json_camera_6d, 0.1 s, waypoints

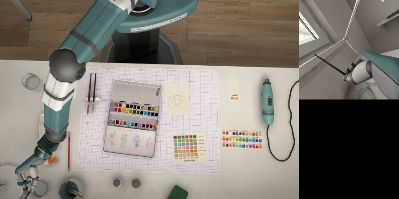R -448 337 1045, 6 100 7, -100 6 -3, 0, tips 15 35 125, 16 53 126, 6 44 73. Camera 2021, 0 -19 -98
{"arm": {"position": [-0.448, 0.337, 1.045], "rotation": [0.034, 0.065, -0.997, -0.998, 0.059, -0.030], "gripper": 0.000, "thumb": [0.015, 0.035, 0.125], "index": [0.016, 0.053, 0.126], "middle": [0.006, 0.044, 0.073]}}

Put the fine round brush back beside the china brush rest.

{"arm": {"position": [-0.436, 0.315, 1.051], "rotation": [0.147, 0.236, -0.961, -0.988, 0.092, -0.128], "gripper": 0.000, "thumb": [0.015, 0.039, 0.124], "index": [0.016, 0.054, 0.125], "middle": [0.006, 0.044, 0.074]}}
